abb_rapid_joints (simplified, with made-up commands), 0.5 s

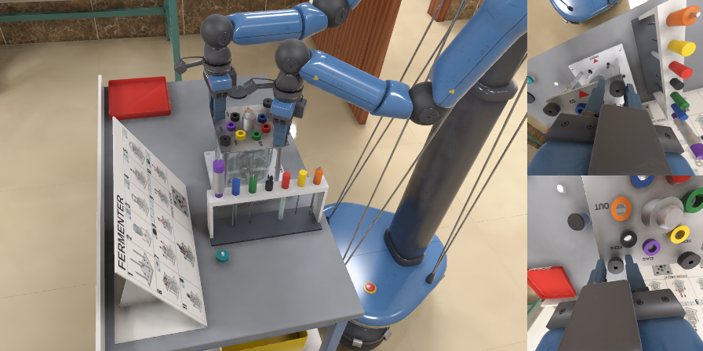R joints -16 34 63 0 -97 -169, 612 -63 198, 0 0 -100, -8 100 0, 36. L joints -21 11 99 0 -110 169, 473 66 201, 0 0 -100, 53 85 0, 37. Torso joints 834. Base. Camera 778 895 959, -21 -66 -72, -97 24 7
T_ROB_R: MoveAbsJ [-16.0,34.0,63.3,-0.1,-97.3,-168.7], v10, fine, tool0;
T_ROB_R: g_MoveTo 36.3;
T_ROB_L: MoveAbsJ [-20.8,11.5,98.7,0.2,-109.9,168.7], v10, fine, tool0;
T_ROB_L: g_MoveTo 36.7;
Set_torso [834.0];
Set_base [0.0,0.0,0.0];

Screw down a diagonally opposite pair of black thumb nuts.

T_ROB_R: MoveAbsJ [-16.0,33.8,63.8,-0.1,-97.6,-168.8], v10, fine, tool0;
T_ROB_R: g_MoveTo 2.9;
T_ROB_L: MoveAbsJ [-21.0,11.4,98.7,0.1,-109.9,168.8], v10, fine, tool0;
T_ROB_L: g_MoveTo 0.0;
Set_base [0.1,-0.1,0.0];
